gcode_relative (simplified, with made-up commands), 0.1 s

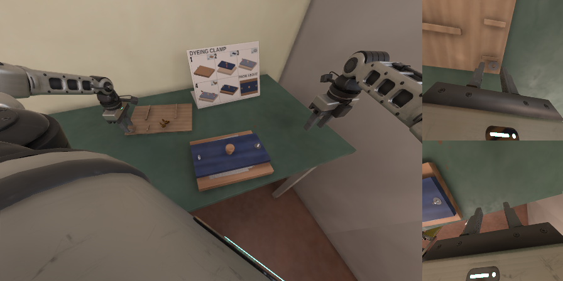R 605 -80 151, -1 0 -100, 73 -68 -1, 46. L 275 617 37, 0 -1 -100, -84 -54 0, 35. Base. Head 33 52. Camera 103 41 518, 52 33 -79, 54 -84 0

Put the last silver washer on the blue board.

G4 P0
